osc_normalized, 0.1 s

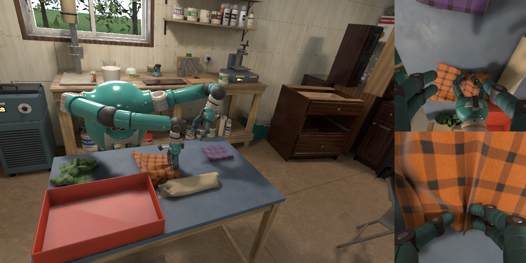R 487 205 15, -2 -1 -100, -100 3 2, 22, tips 0 -17 141, 12 20 144, -12 23 144. L 448 345 164, 1 -37 -93, 100 2 0, 67, tips 0 43 146, 12 -41 147, -12 -41 147. Base. Camera 1330 -113 689, -79 40 -46, 40 91 11

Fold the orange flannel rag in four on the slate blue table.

[0.007, 0.000, 0.000, 0.005, -0.013, 0.000, 0.91, 0.000, -0.023, 0.010, 0.000, 0.011, 0.009, 0.000, 0.013, 0.004, 0.000, 0.000, 0.000, 0.000, 0.000, 0.000, -0.06, 0.000, 0.000, 0.000, 0.000, 0.000, 0.000, 0.000, 0.000, 0.000, 0.000, 0.000, 0.000]
